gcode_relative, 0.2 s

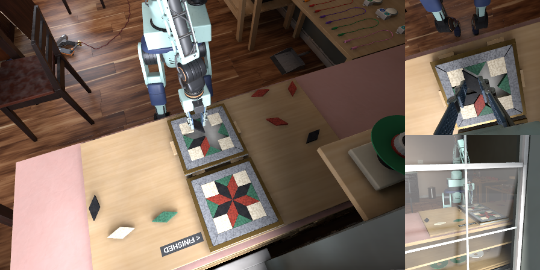R 427 48 74, 0 0 -100, -17 99 0, 33. Base. Camera 960 16 870, -51 5 -86, 16 99 -4

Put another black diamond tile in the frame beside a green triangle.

G91 G1 X-0.4 Y0.9 Z-4.1 A0.0 B0.0 C0.0 S25.4
